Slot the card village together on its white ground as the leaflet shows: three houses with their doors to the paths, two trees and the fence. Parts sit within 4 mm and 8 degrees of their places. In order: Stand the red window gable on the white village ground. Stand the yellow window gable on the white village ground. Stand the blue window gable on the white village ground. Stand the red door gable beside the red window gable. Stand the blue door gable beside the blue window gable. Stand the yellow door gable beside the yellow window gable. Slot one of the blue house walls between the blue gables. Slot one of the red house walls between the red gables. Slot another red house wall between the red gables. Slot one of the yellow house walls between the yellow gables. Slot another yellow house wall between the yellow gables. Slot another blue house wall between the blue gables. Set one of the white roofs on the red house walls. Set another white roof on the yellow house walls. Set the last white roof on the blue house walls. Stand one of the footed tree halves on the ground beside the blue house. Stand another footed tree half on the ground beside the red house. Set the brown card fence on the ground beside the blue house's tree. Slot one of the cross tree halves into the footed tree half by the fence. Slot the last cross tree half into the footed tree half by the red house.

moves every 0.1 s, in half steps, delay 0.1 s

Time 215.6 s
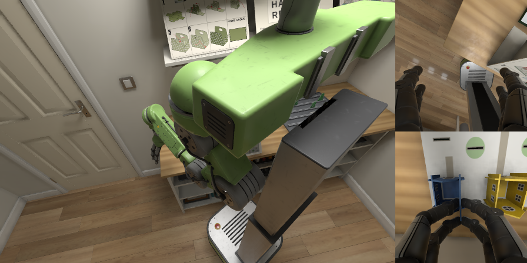C546 R516714502503600499403502476000t519493646i518506646m482505646r482494646e549645433 L441681388500600500580500560126t518574647i518426647m482426647r482574647e490636331

R501512498
R501508498
R501504498
hold
hold
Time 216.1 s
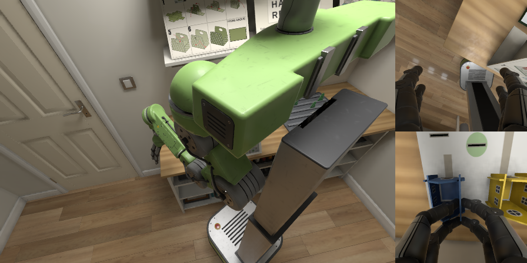C546 R517718502503600500403502476000t519493646i518506646m482505646r482494646e549645434 L441681388500600500580500560126t518574647i518426647m482426647r482574647e490636331

hold
hold
hold
R501510498
R501522498
R500520500
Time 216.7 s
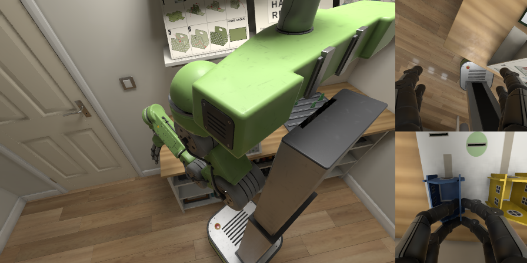C546 R517719502503600499403502476000t519493646i518506646m482505646r482494646e549644434 L441681388500600500580500560126t518574647i518426647m482426647r482574647e490636331

R500510500
R501504498
hold
hold
hold
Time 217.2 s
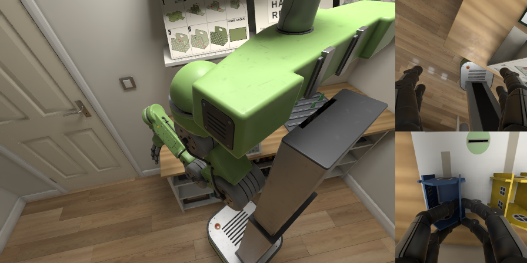C546 R516722502503600500403502476000t519493645i518506646m482505646r482494646e549644435 L441681388500600500580500560126t518574647i518426647m482426647r482574647e490636331

hold
Rt500509496i500486493m500486493r500514493
R502500496t500503499i500495498m500495498r500505498
Rt500499500i500501500m500501500r500499500
Rt500499500i500501500m500501500r500499500
Rt500498500i500502500m500502500r500498500
Rt500498500i500502500m500502500r500498500
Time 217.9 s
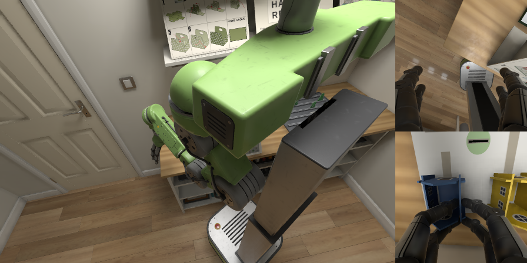C546 R516722502503600499403502476001t519491646i518508647m482507647r482492646e549644435 L441681388500600500580500560126t518574647i518426647m482426647r482574647e490636331

Rt500495500i500507500m500506500r500495500
Rt500495500m500507500r500495500
Rt500497500r500495500
R501494498t500498500i500503500m500504500
R501482498t500493500i500507500m500508500r500492500
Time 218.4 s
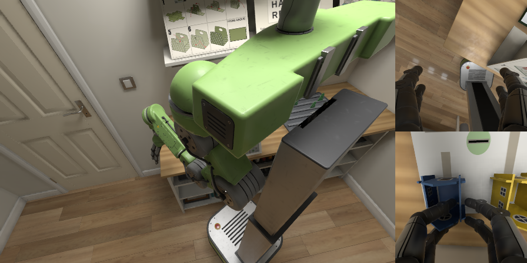C546 R516722502503600500403502476013t519486646i518514647m482514646r482486646e549644434 L441681388500600500580500560126t518574647i518426647m482426647r482574647e490636331

R501466498i500507500m500508500r500492501
R504448500
R513434505r500497500
R540436514500498500500
R571448524500494500500
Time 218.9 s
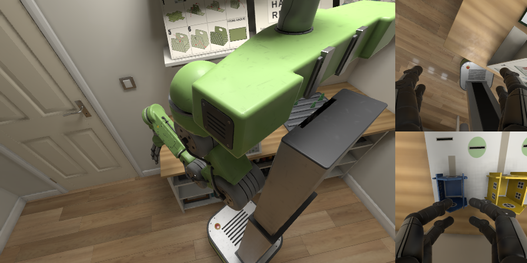C546 R518710503502600500403502476027t519479646i518521647m482522647r482478647e550645433 L441681388500600500580500560126t518574647i518426647m482426647r482574647e490636331

R591468532500486500500
R600484532500478500500
R604494530500476500500
R606500524500474500500
R605504519500474500500
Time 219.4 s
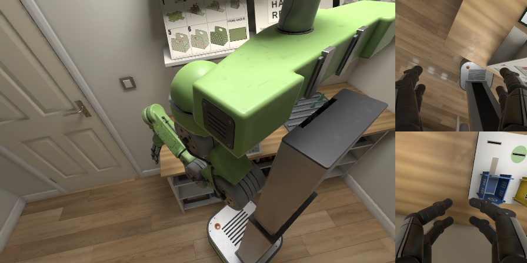C546 R544704512501600501408501460027t519479646i518522647m482522647r482478646e560645435 L441681388500600500580500560126t518574647i518426647m482426647r482574647e490636331

R605504515502474501500
R607504509502472501500
R608504503502472501500
R606502498502472501500
R605504492502472501500
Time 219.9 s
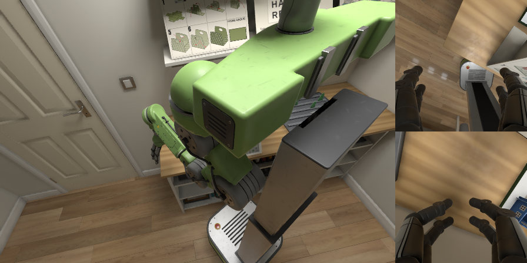C546 R573706515499600502422500438027t519479646i518522647m482522647r482478646e572645437 L441681388500600500580500560126t518574647i518426647m482426647r482574647e490636331

R605506483502470501500
R604504476502470501500
R602502471502470501500
R600502465502470501500
R598506457500470500500
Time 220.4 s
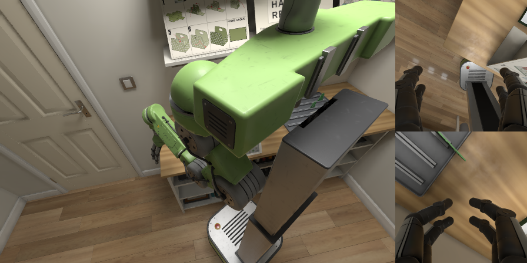C546 R601707510496600502442500418027t519479646i518522647m482522647r482478646e584646434 L441681388500600500580500560126t518574647i518426647m482426647r482574647e490636331

R596504452500472500500
R592504446502472501500
R589504439502472501500
R584504435500472500500
R582504431500472500500
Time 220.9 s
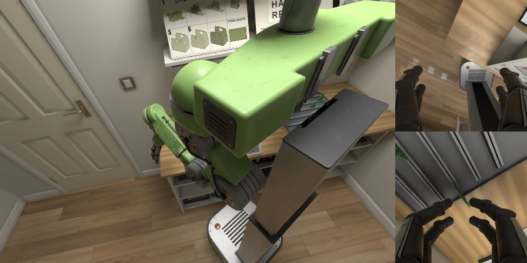C546 R627709496494600502466500406027t519479646i518522647m482522647r482478646e594647427 L441681388500600500580500560126t518574647i518426647m482426647r482574647e490636331

R578504425499472502500
R574502423499474502500
R572504420502474501500
R568504418502476501500
R559502422500480500500
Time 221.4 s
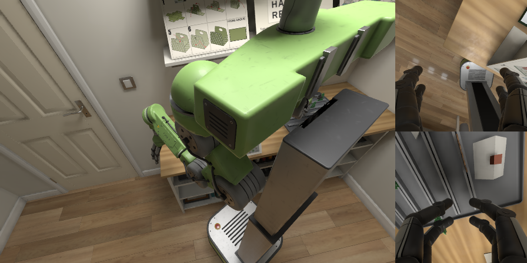C546 R647711475492600501491501400027t519479646i518522647m482522647r482478646e601649418 L441681388500600500580500560126t518574647i518426647m482426647r482574647e490636331

R549502429498486499500
R540502439
R531504451
R522506466500500500500
R511510479
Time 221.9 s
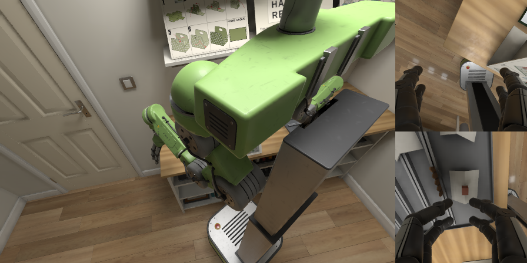C546 R659712459491600500499500400027t519479646i518522647m482522647r482478646e604649411 L441681388500600500580500560126t518574647i518426647m482426647r482574647e490636331

R505508489
hold
hold
hold
hold
R498512499
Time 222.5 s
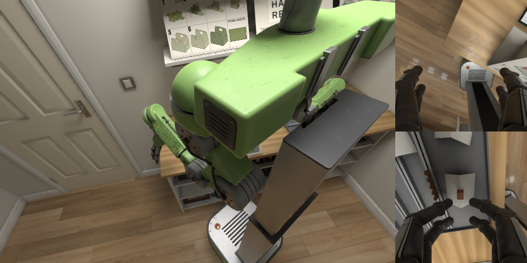C546 R660713457491600500499500400027t519479646i518522647m482522647r482478646e605650410 L441681388500600500580500560126t518574647i518426647m482426647r482574647e490636331

R500526500
R500534500
R501536498t500502501i500497500m500497500r500502500
R499530497t500504501i500495500m500495500r500505500
R499518497501500498500t500504500i500495500
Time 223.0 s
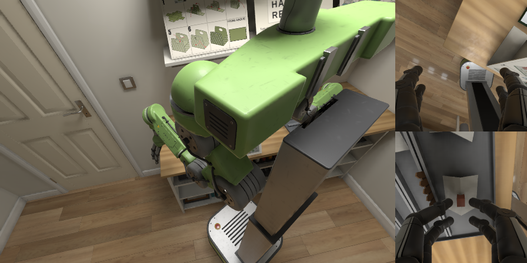C546 R660721458491600500499500400025t519480647i518520647m482521647r482479646e605650411 L441681388500600500580500560126t518574647i518426647m482426647r482574647e490636331

R499508497t500506500i500495500m500495500r500505500
Rt500506500i500495500m500495500r500505500
Rt500505500i500495500m500495500r500505500
Rt500506500i500494500m500495500r500505500
Rt500500499i500499499m500495500r500505500
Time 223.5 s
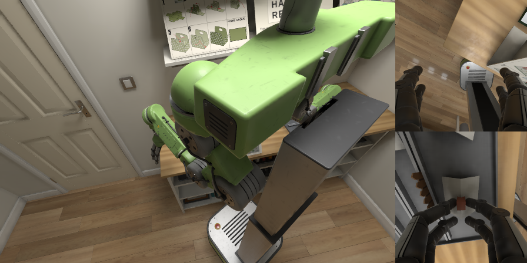C546 R660723458492600500499500400012t519487647i518514647m482513647r482487646e605651411 L441681388500600500580500560126t518574647i518426647m482426647r482574647e490636331

Rt500500499m500495500r500505500
Rm500495500r500505500
Rm500495500r500505500
Rt500503499i500496499m500497499r500502499
Rt500508497i500489496m500491495r500509495
Rt500512495i500482492m500484491r500516491
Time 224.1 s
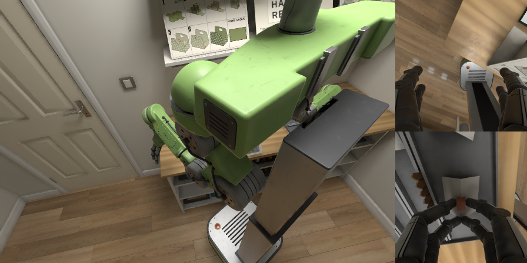C546 R660723458492600500499500400011t519487647i518514647m482507647r482493646e605651411 L441681388500600500580500560126t518574647i518426647m482426647r482574647e490636331

Rt500514494i500480491m500482490r500518490
Rr500517491
hold
R499496497
R499482497
R499464497
R499444497
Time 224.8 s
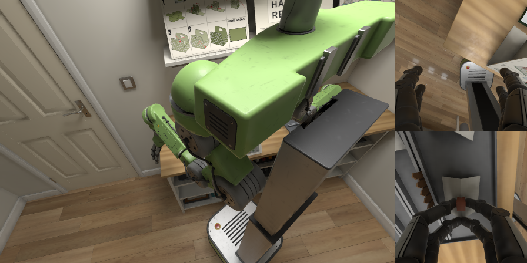C546 R660722458492600500499500400009t519488646i518513646m482505645r482494645e605651410 L441681388500600500580500560126t518574647i518426647m482426647r482574647e490636331

R496430503
R481424520
R464426540
R446444558499506502500
R431464570499512502500
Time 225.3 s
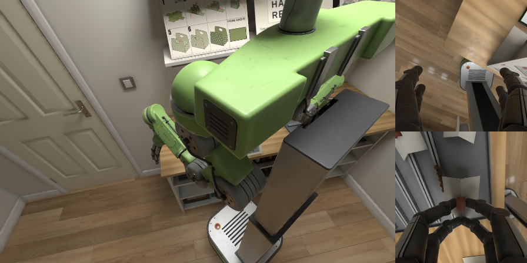C546 R656704462492600501499501400009t519488646i518513646m482505645r482494645e603648411 L441681388500600500580500560126t518574647i518426647m482426647r482574647e490636331

R422480575499514502500
R420488574500518500500
R419492571502520501500
R418492566502520501500
R417492563502520501500
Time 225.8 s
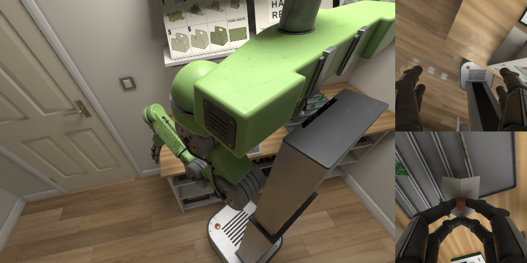C546 R636699482492600501484500401009t519488646i518513646m482505645r482494645e597647419 L441681388500600500580500560126t518574647i518426647m482426647r482574647e490636331

R413494561501520503500
R410494560502520501500
R408494554500522500500
R406492549502522501500
R403494545502522501500
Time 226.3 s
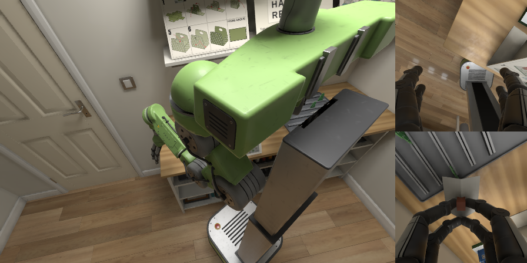C546 R612698499493600502465500406009t519488646i518513646m482505645r482494645e589647427 L441681388500600500580500560126t518574647i518426647m482426647r482574647e490636331

R402492543502522501500
R401492537502524501500
R399492532502524501500
R395494526502522501500
R394492520502522501500
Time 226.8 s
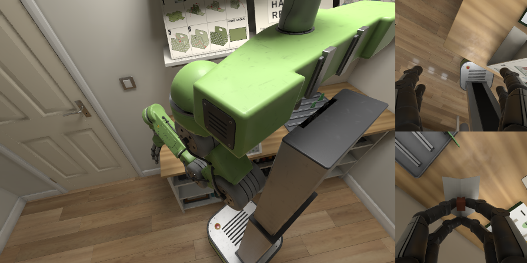C546 R585697511494600504446500416009t519488646i518513646m482505645r482494645e579646433 L441681388500600500580500560126t518574647i518426647m482426647r482574647e490636331

R394494516501524503500
R394492511501524503500
R393494504500524500500
R392492497500524500500
R392494493500522500500
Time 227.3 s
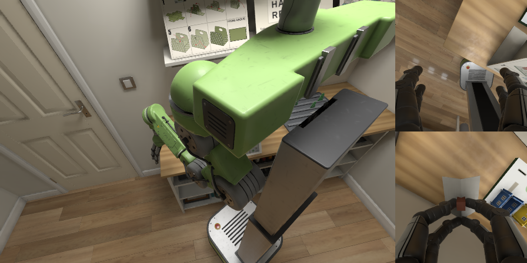C546 R556695516495600506429500430009t519488646i518513646m482505645r482494645e568644436 L441681388500600500580500560126t518574647i518426647m482426647r482574647e490636331

R394492489502522501500
R395492483501522503500
R395492478501522503500
R395494474500522500500
R395494469500522500500
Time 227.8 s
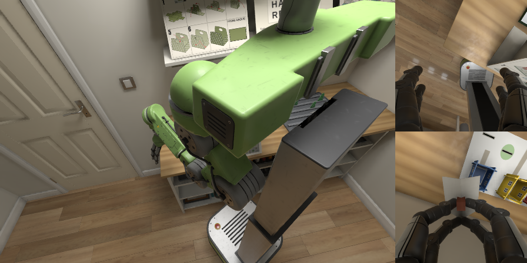C546 R527694513496600507416500446009t519488646i518513646m482505645r482494645e555643436 L441681388500600500580500560126t518574647i518426647m482426647r482574647e490636331

R398494467501520503500
R400494463501520503500
R401494457499520502500
R403494453500520500500
R404494451502520501500
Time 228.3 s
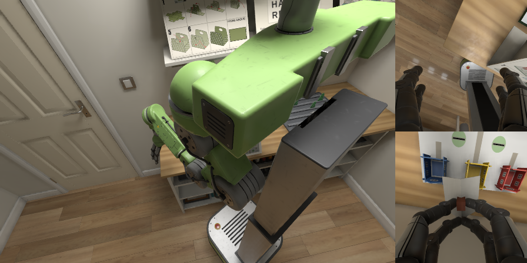C546 R499693504498600508407500464009t519488646i518513646m482505645r482494645e542639434 L441681388500600500580500560126t518574647i518426647m482426647r482574647e490636331

R406500451501516503500
R411508451499510502500
R422518454
R437528460
R459538470
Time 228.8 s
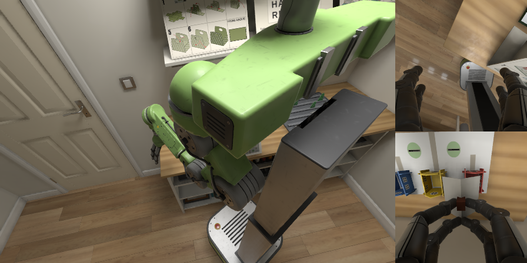C546 R474695491499600508403501476009t519488646i518513646m482505645r482494645e529635431 L441681388500600500580500560126t518574647i518426647m482426647r482574647e490636331

R479542483
R495534493501502503500
R501522498
R503512499
R503502499
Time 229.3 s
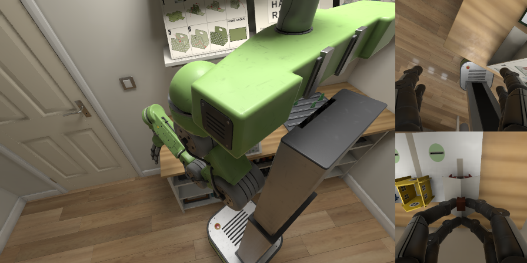C546 R467705487498600508403500477009t519488646i518513646m482505645r482494645e525633430 L441681388500600500580500560126t518574647i518426647m482426647r482574647e490636331

hold
hold
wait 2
R504498500
hold
hold
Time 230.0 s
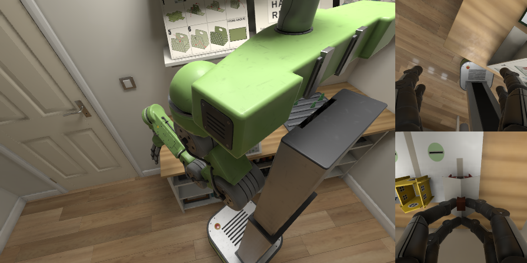C546 R467705487498600508403500477009t519488646i518513646m482505645r482494645e525633430 L441681388500600500580500560126t518574647i518426647m482426647r482574647e490636331

hold
R504506497504500496500
R503512495506500492500
R502516496
R501516498
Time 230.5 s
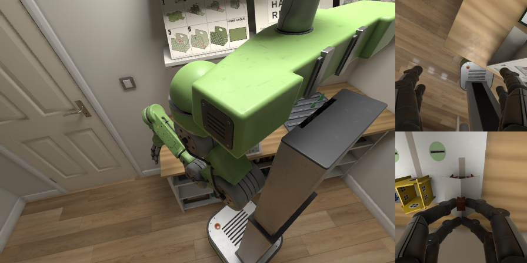C546 R468707487501599511403504477009t519488646i518513646m482505645r482494645e524633429 L441681388500600500580500560126t518574647i518426647m482426647r482574647e490636331

R503514499
R504512497
R504508497
R503506499
hold
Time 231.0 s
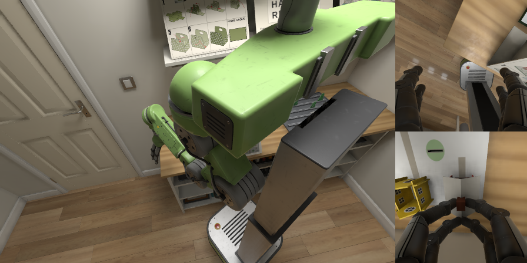C546 R468711487502599511403504477009t519488646i518513646m482505645r482494645e523632430 L441681388500600500580500560126t518574647i518426647m482426647r482574647e490636331

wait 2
Rt500510496i500486495m500487494r500513494
Rt500504498i500495498m500495498r500505498
Rt500499500i500501500m500501500r500499500
Rt500499500i500501500m500501500r500499500
Rt500498500i500502500m500502500r500498500
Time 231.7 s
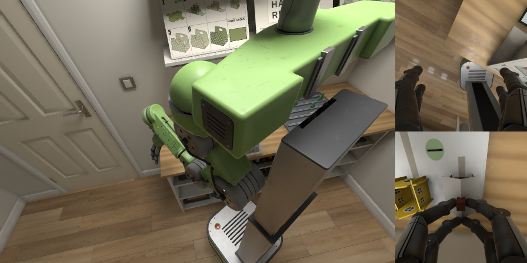C546 R468711487501599511403504477011t519487646i518514646m482507646r482493646e523631430 L441681388500600500580500560126t518574647i518426647m482426647r482574647e490636331

Rt500498500i500502500m500502500r500498500
Rt500495500i500505500m500507500r500493500
Rt500492500i500509500m500513500r500488500
Rt500494500i500506500r500489500
Ri500502500m500508501r500492501
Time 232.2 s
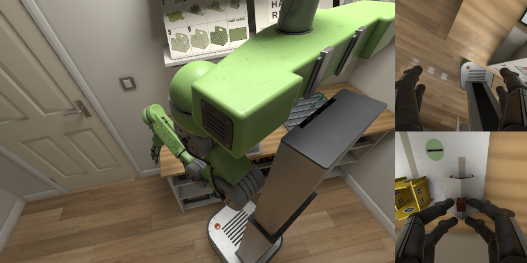C546 R468711487502599511403504477026t519480646i518521646m482516646r482484646e523632430 L441681388500600500580500560126t518574647i518426647m482426647r482574647e490636331

hold
hold
R503484499m500501500
R504466497
R515454496
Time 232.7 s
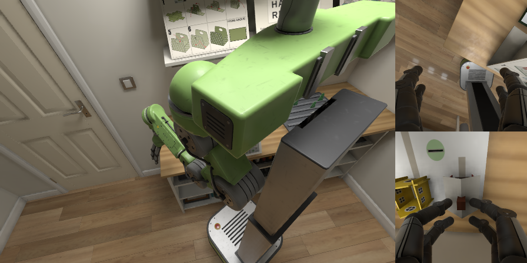C546 R468709487501599511403504477028t519478646i518522646m482521647r482479647e524632430 L441681388500600500580500560126t518574647i518426647m482426647r482574647e490636331

R530454493
R544470493
R551488492
R547498492
R534500495
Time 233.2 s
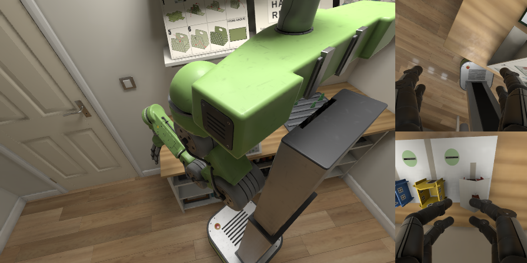C546 R477701486501599511403504477028t519478646i518522646m482522647r482479647e531640425 L441681387500600500580500560126t518574647i518426647m482426647r482574647e490636331

R518500496
R506500496501500498500
R501498498
hold
B500499500
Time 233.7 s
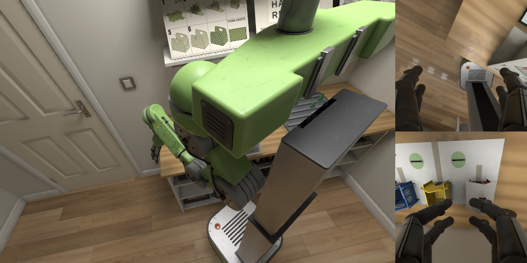C546 R480702485502599511403504477028t519478646i518522646m482522647r482479647e534643424 L441681388500600500580500560126t518574647i518426647m482426647r482574647e490636331

B496491500
B489478500
B483466500
B481461500
B483465499
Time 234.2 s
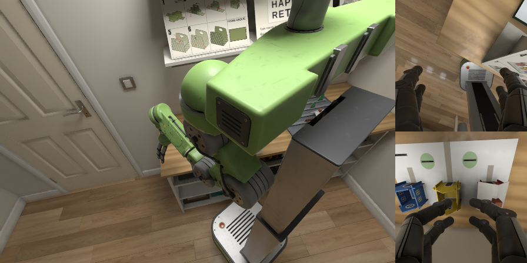C546 R490702487502599512403505477028t519478646i518522646m482522647r482479647e544643425 L451682390501600500580500560126t518574647i518426647m482426647r482574647e499636332

B489478499
hold
hold
hold
hold
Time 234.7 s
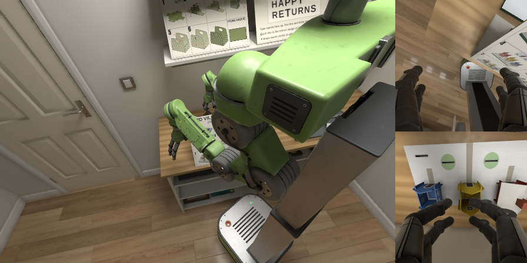C546 R500702489502599511403504477028t519478646i518522646m482522647r482479647e554643428 L461681392500600500580500560126t518574647i518426647m482426647r482574647e510636335

hold
hold
hold
hold
hold
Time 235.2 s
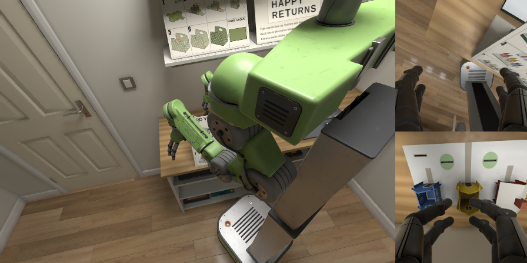C546 R501701489501599511403504477028t519478646i518522646m482522647r482479647e554643428 L462681392499600500580501560126t518574647i518426647m482426647r482574647e510636334

hold
R510500507
R533498519
R553500529
R563502536500498500500
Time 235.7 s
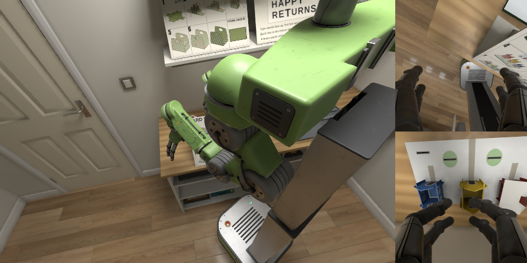C546 R504702492502599511403505477028t519478646i518522646m482522647r482479647e556644428 L460682391500600500580500560126t518574647i518426647m482426647r482574647e510636335

R574502544500492500500
R583502548500488500500
R590504547500486500500
R594504545500484500500
R598504540500484500500
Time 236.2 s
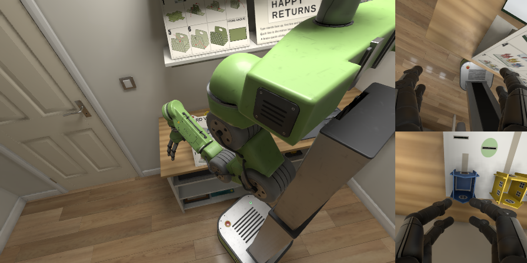C546 R526703505500599511405504468028t519478646i518522646m482522647r482479647e565646432 L461681392500600500580500560126t518574647i518426647m482426647r482574647e510636335

R602502538500484500500
R604504530500482500500
R603504527501482498500
R604506521501482498500
R605504514500482500500
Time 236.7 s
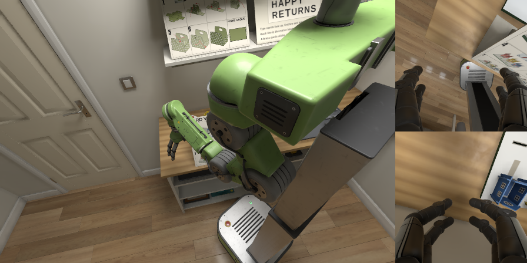C546 R554704514498599511412503452028t519478646i518522646m482522647r482479647e577648434 L461681392500600500580500560126t518574647i518426647m482426647r482574647e510636335

R606504508498482499500
R606504502499482497500
R606504497501480498500
R606506490500480500500
R606504486500480500500
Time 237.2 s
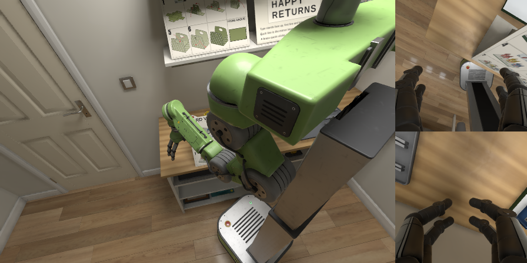C546 R582706515496599509422503437028t519478646i518522646m482522647r482479647e589650433 L461681392500600500580500560126t518574647i518426647m482426647r482574647e510636335

R604506480498482499500
R604504476499482497500
R602506471499480497500
R600504465500480500500
R599504463500482500500
